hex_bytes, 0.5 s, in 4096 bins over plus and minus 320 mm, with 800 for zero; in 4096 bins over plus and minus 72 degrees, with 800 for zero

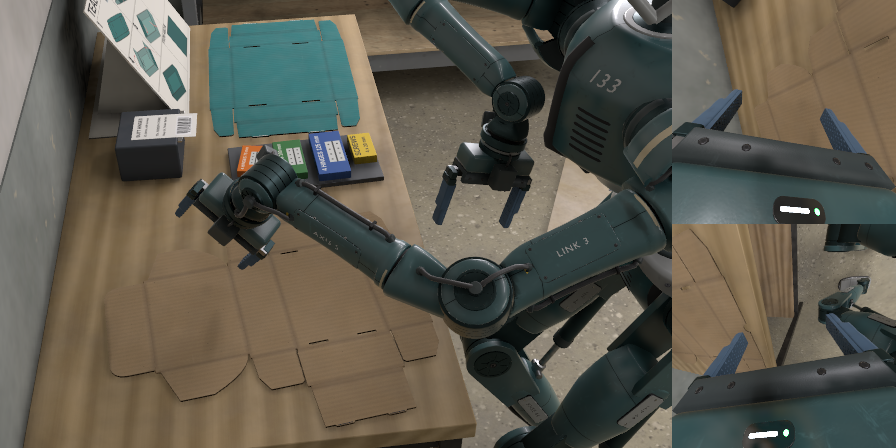R 203 899 1090, -25 96 -13, 93 28 25, 110. L -193 858 1004, -46 78 43, 74 60 -30, 110. Base. Camera 970, -1 64 77, 100 2 0

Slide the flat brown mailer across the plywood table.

8008008008008008000007AD9217DD6788144C1000800800800
